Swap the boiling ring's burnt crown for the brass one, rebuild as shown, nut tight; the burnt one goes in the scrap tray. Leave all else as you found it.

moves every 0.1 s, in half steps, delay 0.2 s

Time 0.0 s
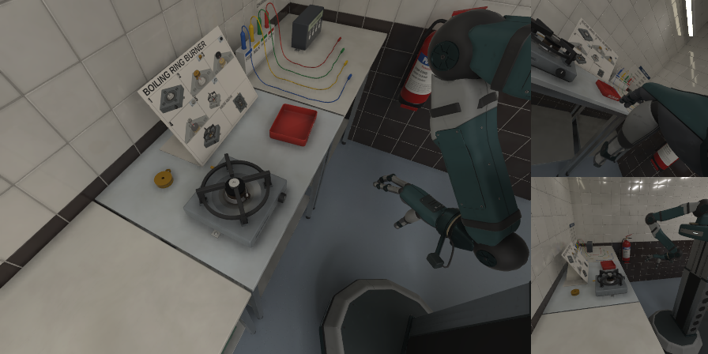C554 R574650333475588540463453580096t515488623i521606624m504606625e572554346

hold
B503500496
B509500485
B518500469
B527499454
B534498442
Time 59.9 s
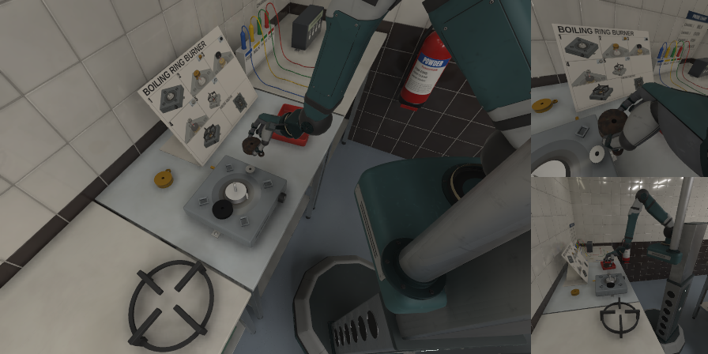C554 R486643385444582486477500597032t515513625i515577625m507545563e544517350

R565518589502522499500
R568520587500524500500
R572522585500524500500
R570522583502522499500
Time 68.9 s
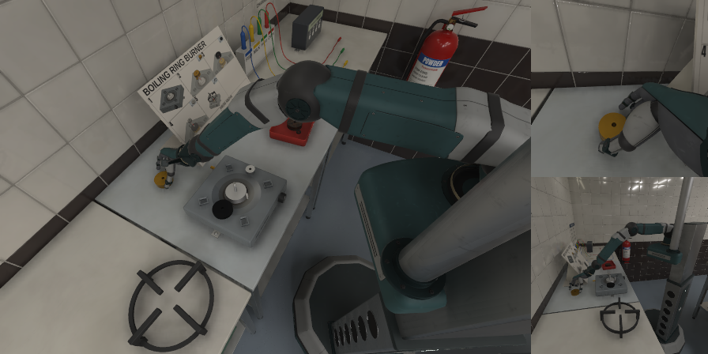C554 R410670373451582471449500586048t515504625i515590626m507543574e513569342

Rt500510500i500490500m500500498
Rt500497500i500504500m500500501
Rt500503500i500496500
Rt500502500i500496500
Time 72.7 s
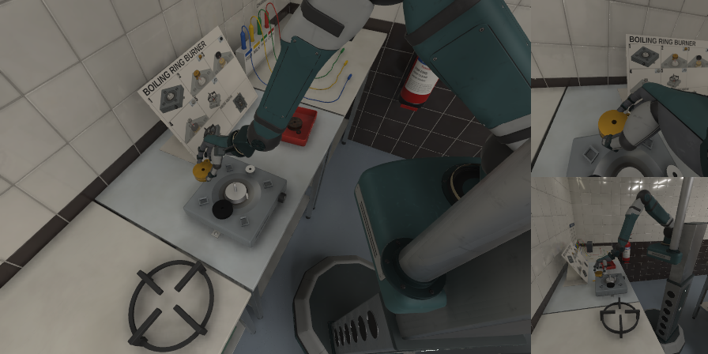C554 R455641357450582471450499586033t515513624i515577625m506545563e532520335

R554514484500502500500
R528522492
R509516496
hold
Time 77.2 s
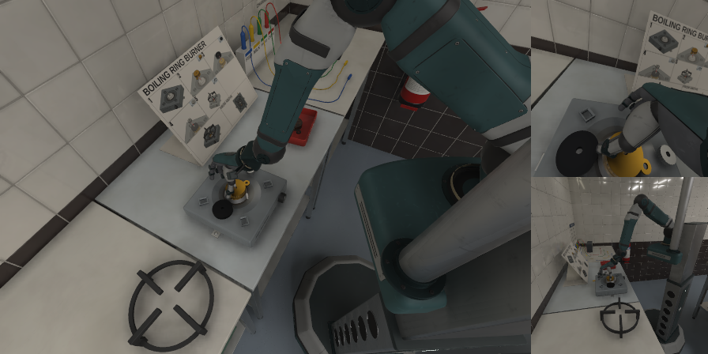C554 R460657355471592475435500576049t518501624i515587625m506543573e527528337

R482494509503494498500t494502500
R488496500
R496498500t500501500
hold
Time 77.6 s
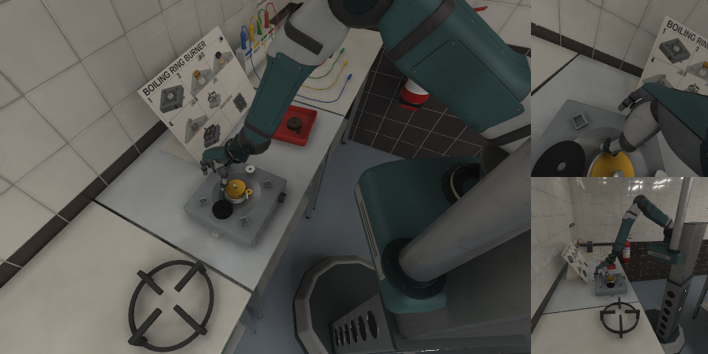C554 R455656359480596479428500570044t515506624i515587625m506543574e526528338

R501500502500500500500
R501500494t501500500
R501496473500494500500
R505494452500490500500
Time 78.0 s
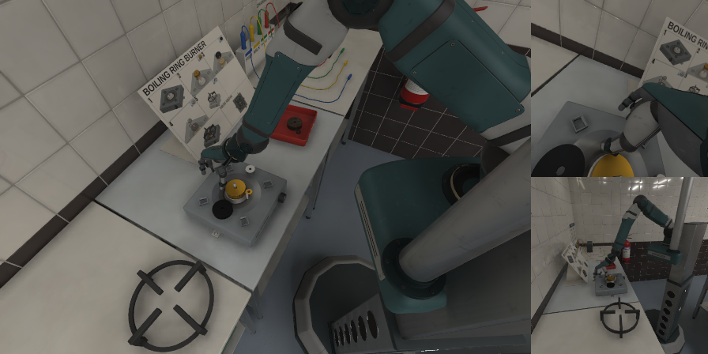C554 R455656360480596479428500570043t514507624i515587625m506543574e526529337

R522496445500492500500
R539498453500494500500
R555500474500500500500
R561500494500504500500
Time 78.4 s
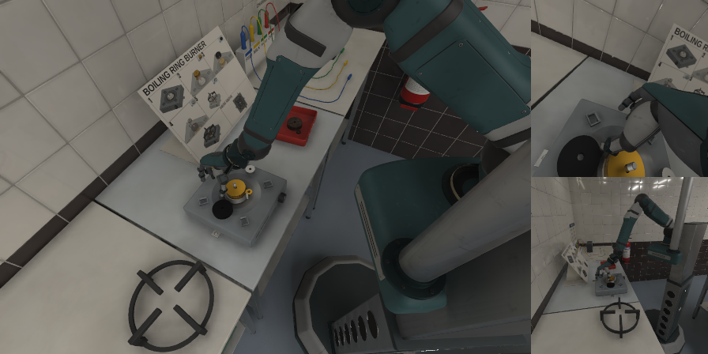C554 R457655352481596478425500566044t515507624i515587625m506543574e527526334

R559506514500508500500
R551508524500510500500
R532508520
hold
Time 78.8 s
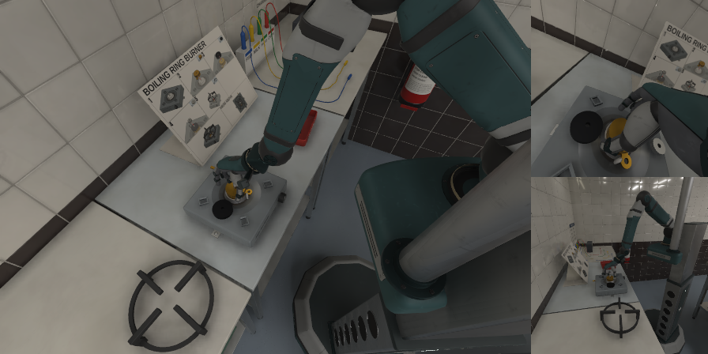C554 R469655350480596479426500567044t515507624i515587625m506543574e529523334

hold
hold
Rt500504500i500495500
hold
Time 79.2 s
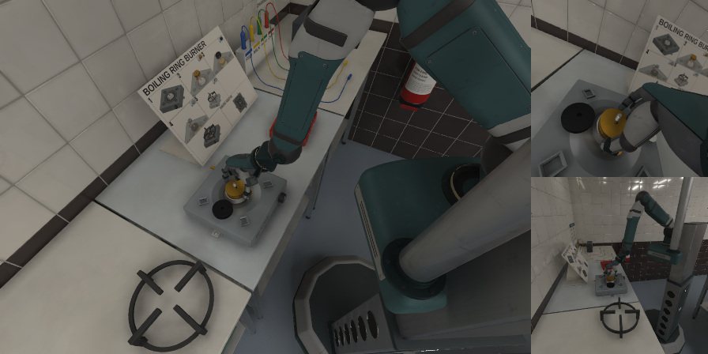C554 R472656352479596479428500569044t515506624i515587625m506543574e530523336

R501498502t500504500i500495500
Rt500504500i500495500
Rt500504500i500495500
Rt500504500i500495500
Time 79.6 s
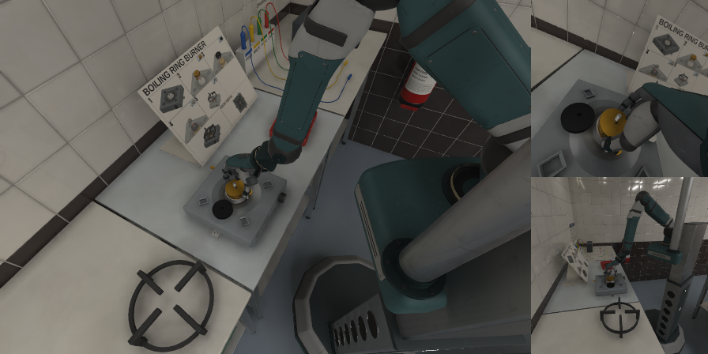C554 R472656353479596479428500570038t515510624i515582625m506543574e530523336

Rt499504500i500501500
Rt499502500i500496500
Rt500507499i501492499m500500497
Rt500510499i501487498
Rm500500497
Rt501512499i501487499m500500497
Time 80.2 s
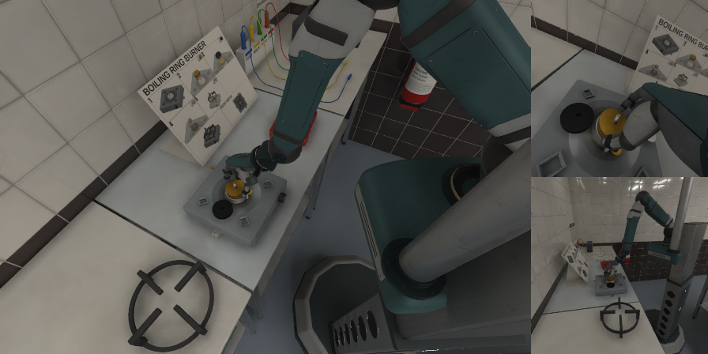C554 R472656353479596479428500570033t515513624i515579625m506543573e530523336

R502500499i501488499m500500497
Rm500500497
Rm500500497
hold
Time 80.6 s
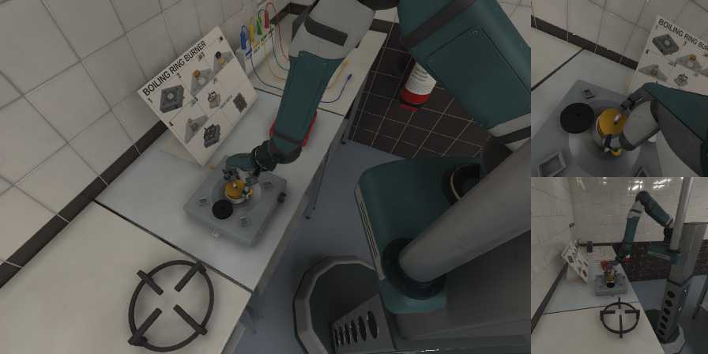C554 R472656353479596479428500570032t516513624i515578626m506544569e530523336

Rm500500497
hold
Rm500500497
R500498500
R500492500
R500484500m500501499
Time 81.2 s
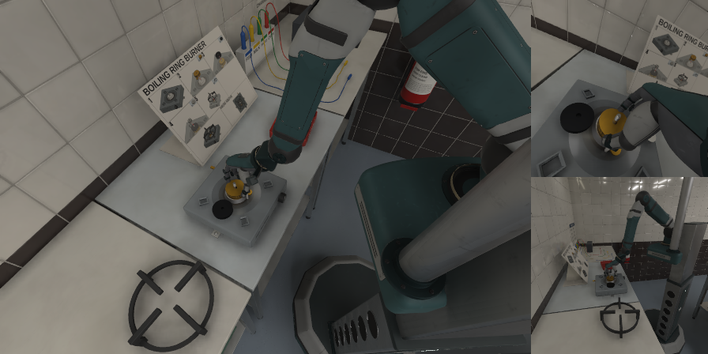C554 R473656353479596479428500570032t516513624i515578626m506544564e530523336

R500478500
R500478500
R500480500
R502488499497506502500
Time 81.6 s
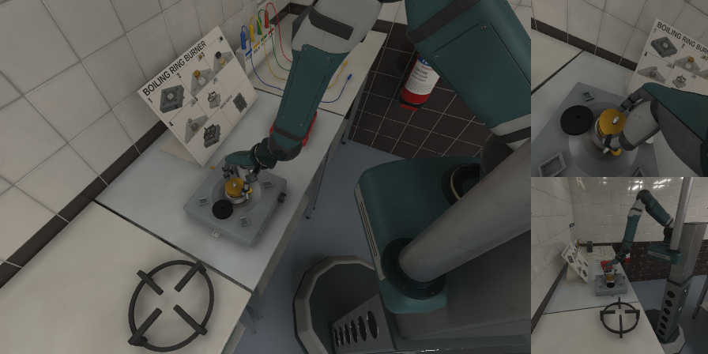C554 R472653353480596479428500570033t516513624i515578626m506544563e532521335

R503494501491514508500
R504498502487520513500
R506500501486522516500
R504502500488522518500
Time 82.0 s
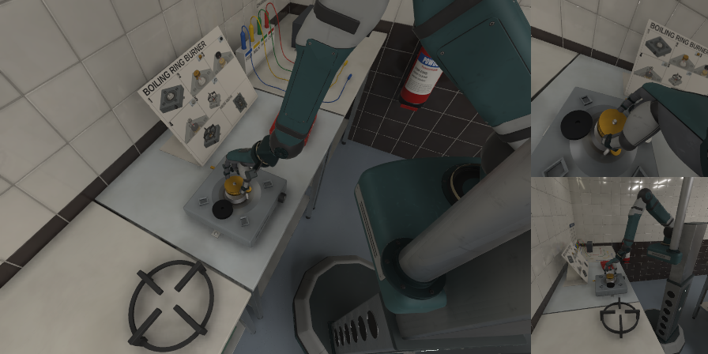C554 R473651353474594477433500574033t516513624i515578626m506545563e533519335

R504502500488520518500
R504502500488518518500
R504502500489516516500
R504500500493512514500
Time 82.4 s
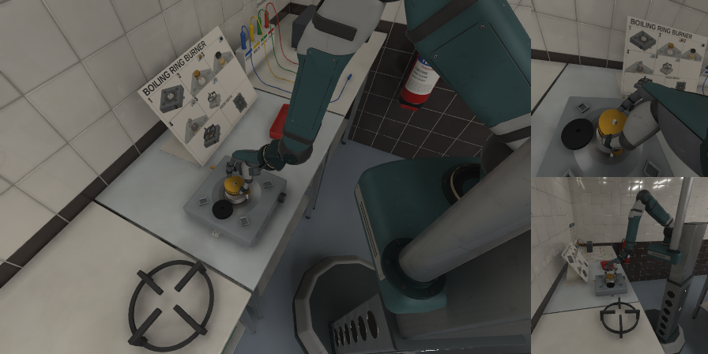C554 R473651353459587473445500583033t515513624i515578626m506545563e532521336

R503500501495506508500
hold
hold
hold
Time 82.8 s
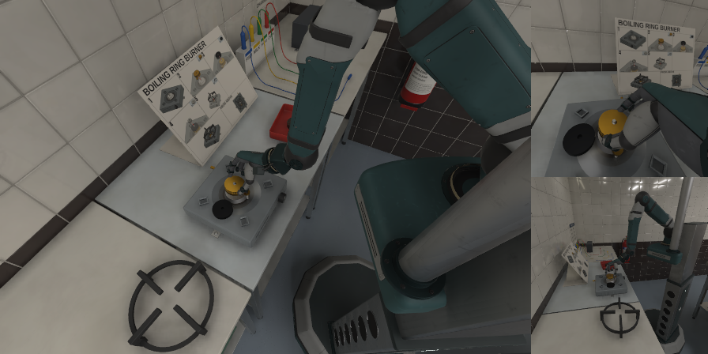C554 R473651353451582472451500587033t515513624i515578626m506545563e530523337

R500504500
R502508499
R502512499
R500512500
R499512498
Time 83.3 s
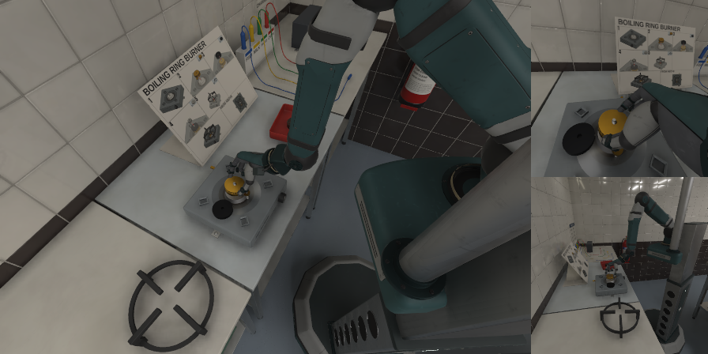C554 R473652353451582472451500587033t516513624i515578626m506545563e530524337

R502510499
R502510499
R502512499
R502510499
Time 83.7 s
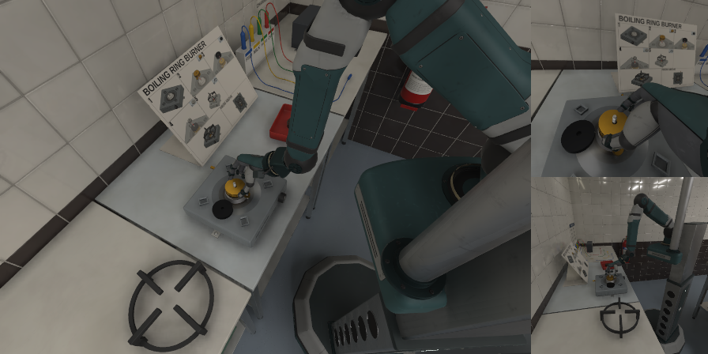C554 R473655353451582472451500587033t515513624i515578626m506545563e528526338

hold
hold
R500498500
hold
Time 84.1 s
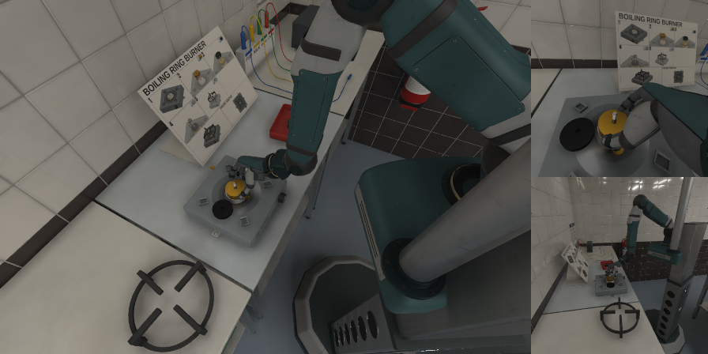C554 R473656353451582472451500587033t516513624i516578626m506545563e527528339

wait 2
R500500500t500507499i500492499
R500502500t500502500i500498500
Rt500498500i500502500
Rt500497500i500504500
Rt500494500i500508500m500500501
Rt500486500i500516500m500499505
R500500500t500490500i500512500m500500506
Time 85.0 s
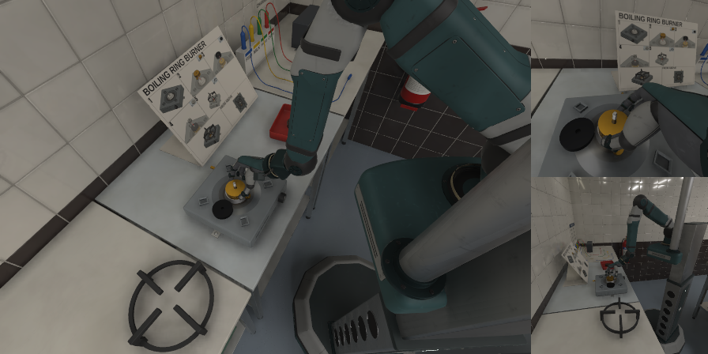C554 R473657353451582472451500587036t516511624i515580626m506545563e527528339

Rm500500506
Rm500500506
Ri500499500m500499505
Rt499500500
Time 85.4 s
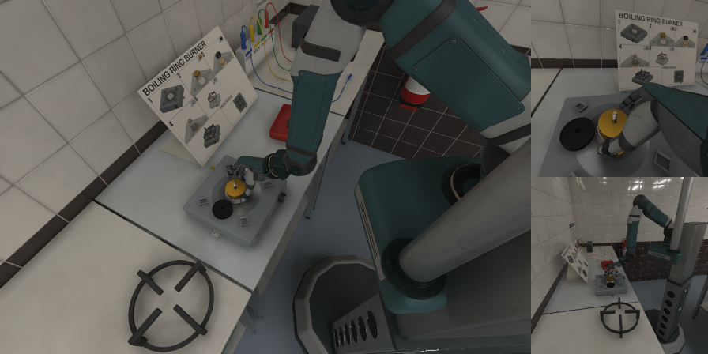C554 R473657353451582472451500587054t516500624i515594626m506544569e527528339

Rm500500502
R500492500
R500476500
R500456496
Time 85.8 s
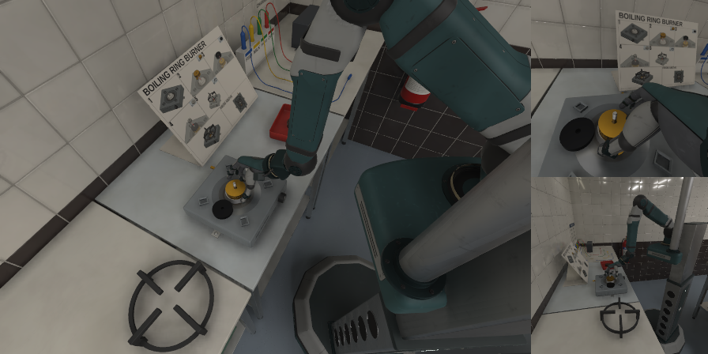C554 R473657353451582472451500587053t515500624i515593626m506543574e527528339

R494436487500496500500
R483432470500492500500
R464458440500484500500
R452492422500480500500
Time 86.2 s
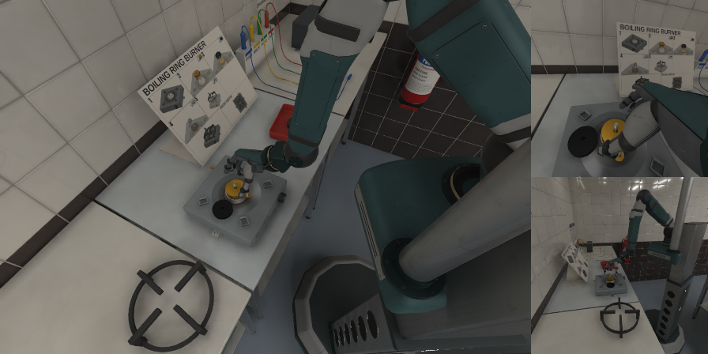C554 R472646351451582471450500586053t515500624i515593626m506544574e532521336

R454526425498482501500
R467542445498488501500
R484546472
R496536491
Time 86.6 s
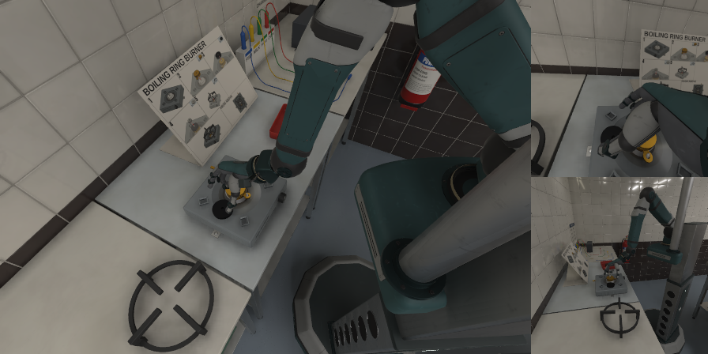C554 R464646336455582465440500580053t515500624i515593626m506544574e531519328

R501520497
hold
hold
R505500508
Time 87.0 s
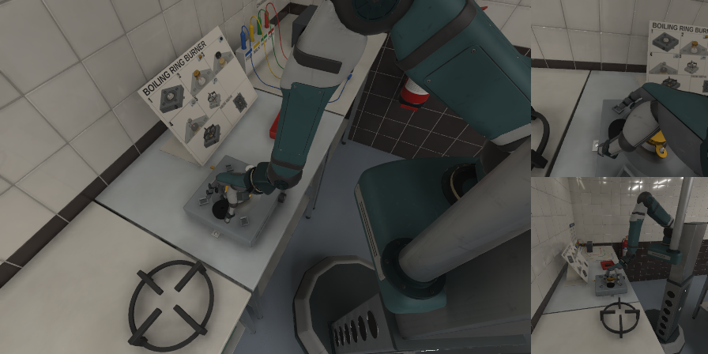C554 R462653334455582464438500579053t515500624i515593626m506544574e525525327

R508500516501504502500
R510500520501504502500
R509500518500504500500
R505500511
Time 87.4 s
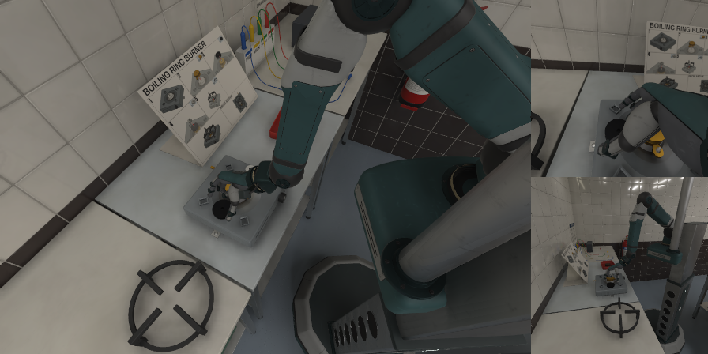C554 R463653336454582465439500580053t515500624i515593626m506544574e525525328

hold
hold
hold
R499518503t500505500i500496500
R500536504
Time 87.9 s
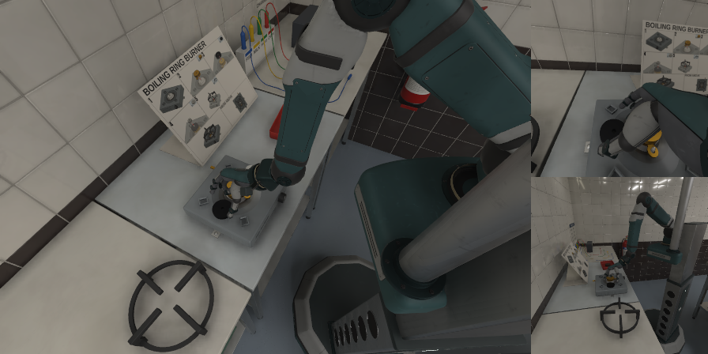C554 R464653338454582466441500580053t515500624i515593626m506544574e526525329

R499542503
R501536502t500504500i500497500
R501520502501500502500t501500500i500501500
Rt500504500i500497500
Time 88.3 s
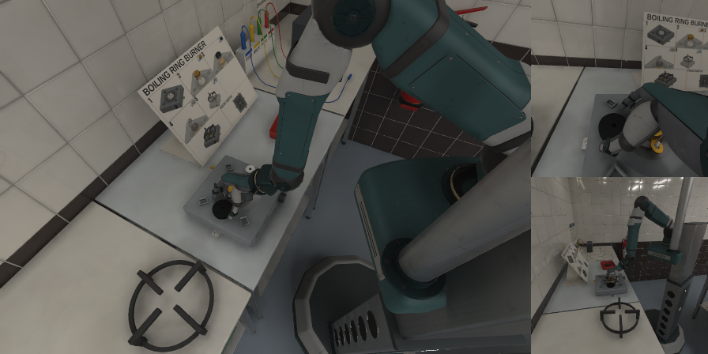C554 R464659339454582466441500581047t515505624i515589626m506544574e523531331

Rt500499500i500501500
hold
Ri500501500m500500501
Rt500504500i500496500
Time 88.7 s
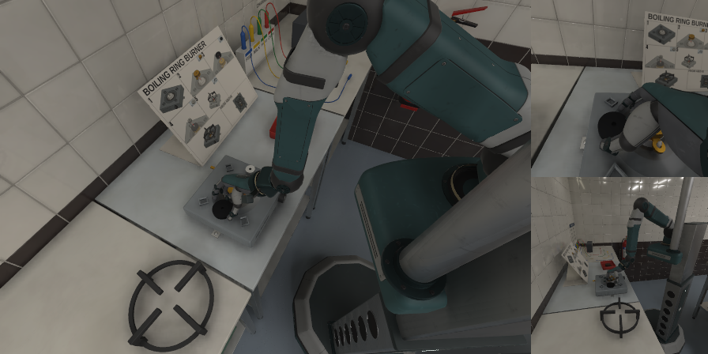C554 R464661339453582467440498580044t515506624i515588626m506543574e521533331

Ri500497500
Ri500496500
Rt500504500i500496500
Rt500499500
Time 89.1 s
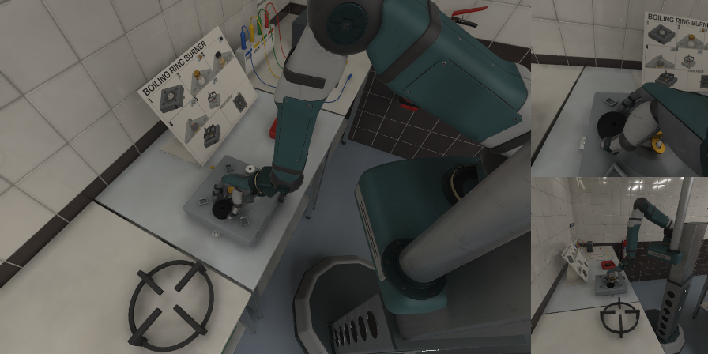C554 R464661339454582467440498580041t515508624i515586626m506543574e521533331

Ri500496500
Ri500496500
Ri500496500
Ri500495500
Ri500495500
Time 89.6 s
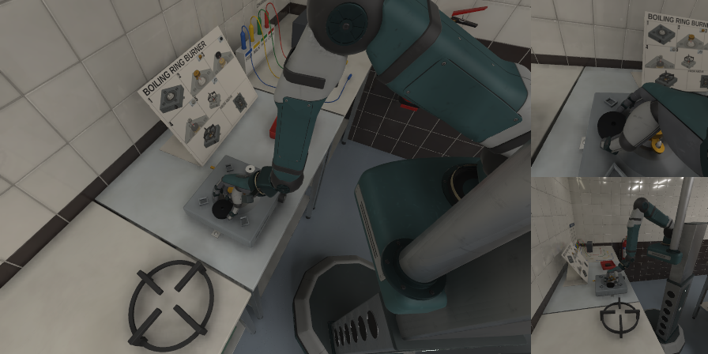C554 R464661339454582467440498580039t515508624i515580626m506543574e521533331

Ri500494500
Rt500503500i500497499m500501500
Rt500509500i500492499m501500498
Rt500516499i501487497m501500497
Rt501517499i502486497m501500497
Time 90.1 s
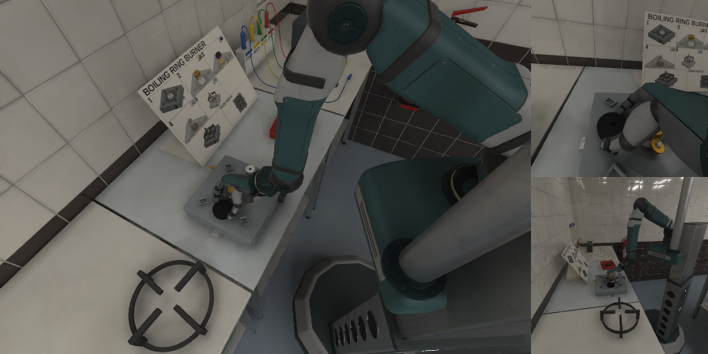C554 R464661339454582467440498580037t515507624i515576626m506543574e521533331

Rt501518498i502484497m500500497
Rm500500497
R505504497m500500497
Rm501500497
R503500498497502499500
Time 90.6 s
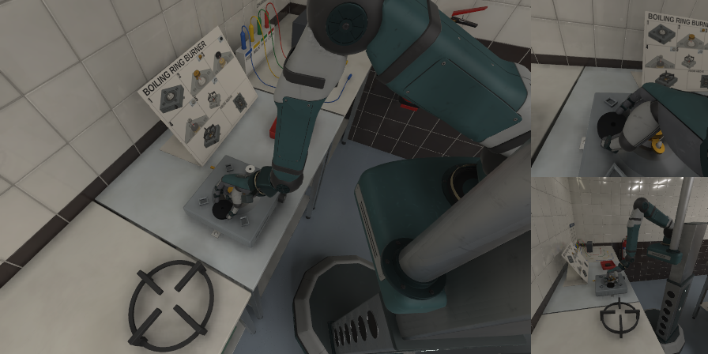C554 R464661339454582467440498580034t515510624i516575625m506544570e521533331

R504482500496504498500m501500497
R508458505494506499500
R511428514497506499500t501518498i501484497m500500497
R516412525498508501500i501483496m500500497
R532432549500514500500
